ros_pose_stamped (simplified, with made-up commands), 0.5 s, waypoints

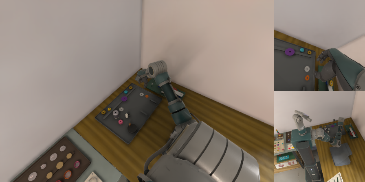R 475 -491 122, 1 -6 -100, 97 -24 2, 35, tips 15 22 125, 24 72 125, 6 72 125, -10 40 66, -22 39 60. Base. Head -46 48. Camera 107 -62 683, 47 -48 -75, -72 -70 0
pose: {position: {x: 0.4749, y: -0.4906, z: 0.1220}, orientation: {x: 0.789, y: 0.614, z: -0.013, w: 0.025}}
gripper: {position: 0.0349}
thumb: {thumb_x: 0.0152, thumb_y: 0.0220, thumb_z: 0.1246}
index: {index_x: 0.0239, index_y: 0.0719, index_z: 0.1250}
middle: {middle_x: 0.0062, middle_y: 0.0720, middle_z: 0.1251}
ring: {ring_x: -0.0097, ring_y: 0.0399, ring_z: 0.0657}
little: {little_x: -0.0217, little_y: 0.0394, little_z: 0.0596}
base: {forward: 0.0000, left: 0.0000, turn_left: 0.000}
head: {pan: -0.797, tilt: 0.838}

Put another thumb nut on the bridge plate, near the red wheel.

pose: {position: {x: 0.4945, y: -0.4143, z: 0.1218}, orientation: {x: 0.574, y: 0.818, z: -0.009, w: 0.040}}
thumb: {thumb_x: 0.0153, thumb_y: 0.0219, thumb_z: 0.1246}
index: {index_x: 0.0239, index_y: 0.0720, index_z: 0.1250}
middle: {middle_x: 0.0062, middle_y: 0.0720, middle_z: 0.1250}
little: {little_x: -0.0215, little_y: 0.0394, little_z: 0.0597}
base: {forward: -0.0002, left: 0.0000, turn_left: 0.000}
